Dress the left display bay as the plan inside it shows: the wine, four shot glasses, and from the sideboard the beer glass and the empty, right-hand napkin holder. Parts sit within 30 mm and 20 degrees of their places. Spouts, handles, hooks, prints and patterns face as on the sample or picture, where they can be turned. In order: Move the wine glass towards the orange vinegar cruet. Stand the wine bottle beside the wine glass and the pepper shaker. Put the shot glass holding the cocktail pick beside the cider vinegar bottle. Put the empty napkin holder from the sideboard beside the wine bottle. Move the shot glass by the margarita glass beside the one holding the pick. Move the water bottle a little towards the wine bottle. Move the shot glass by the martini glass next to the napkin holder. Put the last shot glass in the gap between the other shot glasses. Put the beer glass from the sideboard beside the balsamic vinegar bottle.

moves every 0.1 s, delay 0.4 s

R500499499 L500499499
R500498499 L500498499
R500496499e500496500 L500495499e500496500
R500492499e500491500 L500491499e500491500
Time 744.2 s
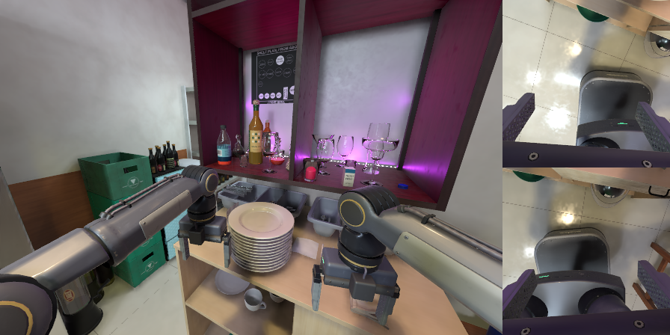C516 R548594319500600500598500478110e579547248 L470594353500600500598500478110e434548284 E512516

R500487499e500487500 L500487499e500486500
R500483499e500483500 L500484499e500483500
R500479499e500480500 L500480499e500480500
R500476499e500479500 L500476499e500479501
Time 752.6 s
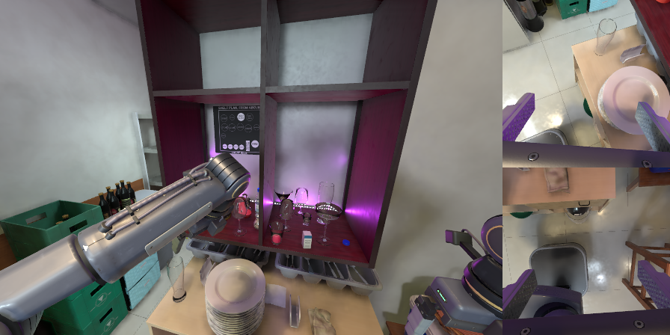C516 R585592305504599517598500479110e578550217 L464576354459584535563499577110e435546282 E512516

B509535416
B510535415
B509535417
B509536415
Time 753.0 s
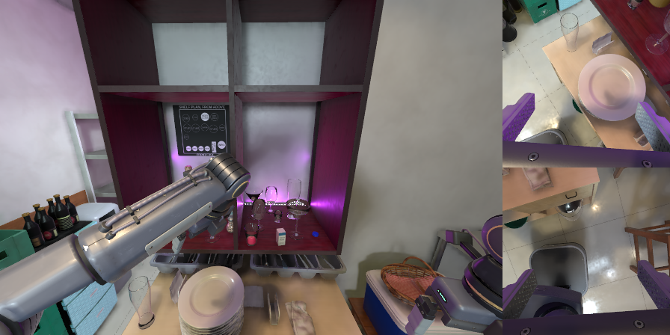C516 R585592305504598517598500479110e581550219 L464576354459584535563499577110e436546280 E512516

B509535416
B509533420
B508532422
B508532424
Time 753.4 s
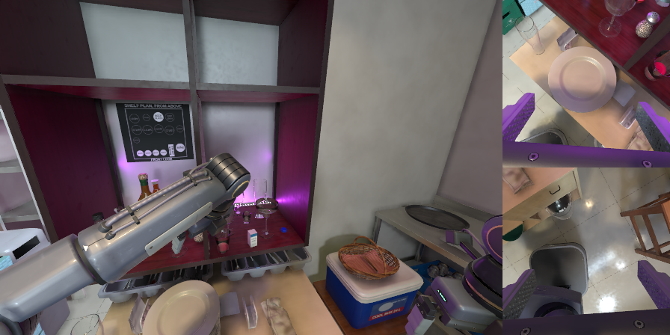C516 R585592305504598517598500479110e578551217 L464576354459584535563499577110e435546282 E512516

B508530428
B507528432
B506526437
B505524444
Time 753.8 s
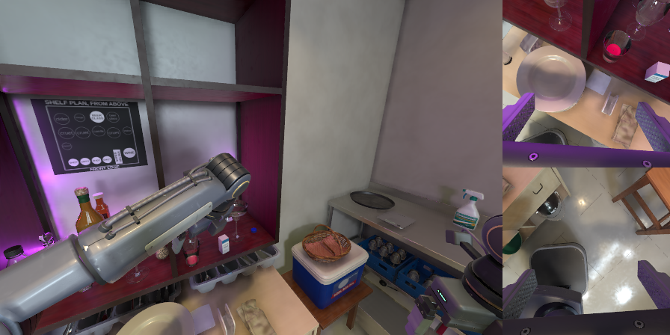C516 R585592305504598517598500479110e581551219 L464576354459584535563499577110e436546279 E512516

B505522449
B504518456
B504516462
B503513470
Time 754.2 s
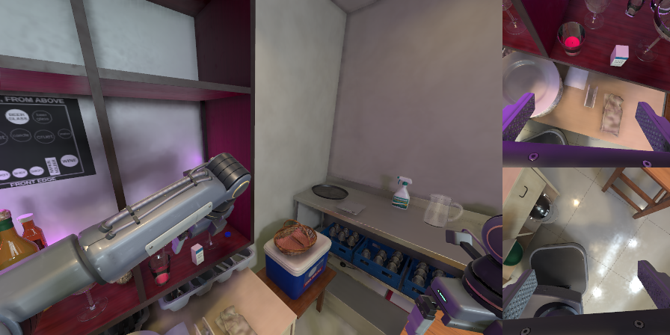C516 R585592305504598517598500479110e579551218 L464576354459584535563499577110e436546281 E512516

B502510477
B501506485
B501503492
hold
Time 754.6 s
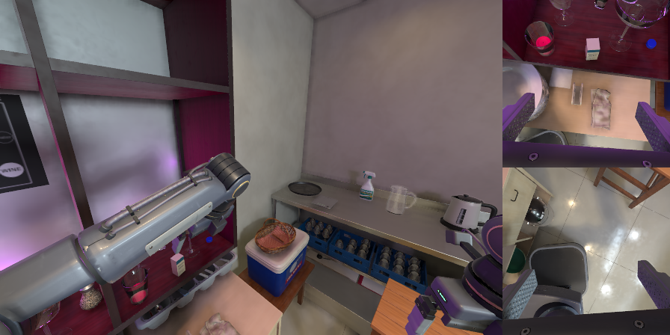C516 R585592305504598517598500479110e581551219 L464576354459584535563499577110e436546279 E512516

hold
hold
hold
E503501
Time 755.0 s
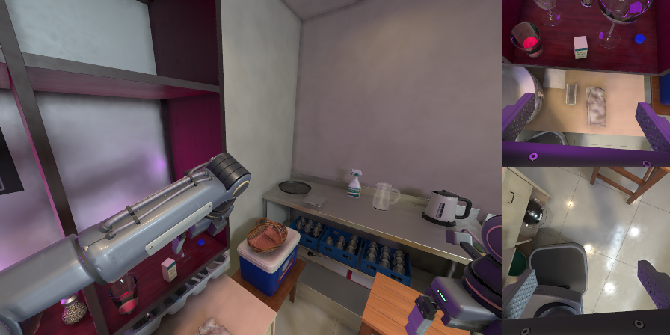C516 R585592305504598517598500479110e581550219 L464576354459584535563499577110e436546279 E512516

E520506
E550515
E585526
E612534
E625538
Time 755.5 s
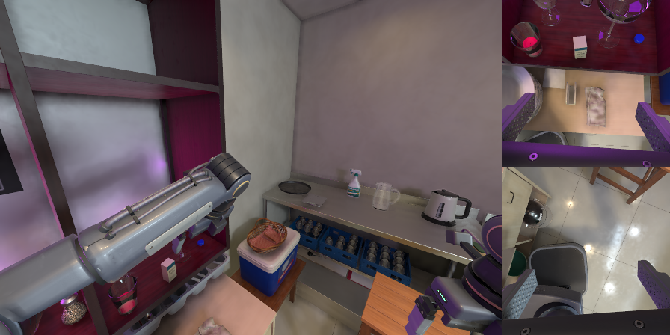C516 R585592304504598517598500478110e581550218 L465576354459584535564499577110e436546280 E512516

E621536
E599530
E565520
hold
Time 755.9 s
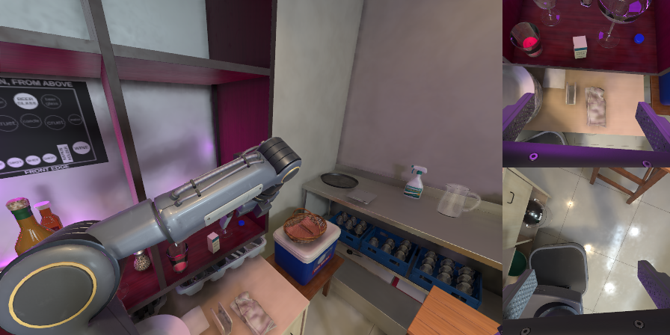C524 R608589262511598514579500439110e568548186 L520573358477584549590499543110e462544302 E537524

hold
hold
hold
hold
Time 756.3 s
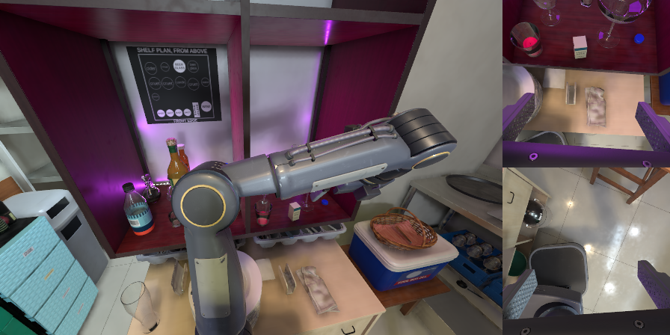C529 R612587225514598509555500417110e550546166 L560571344494584554599499511110e488542310 E556529

hold
L499505501497502499500
L500512503494505498500
L500520506491508497500
L499526506488510496500
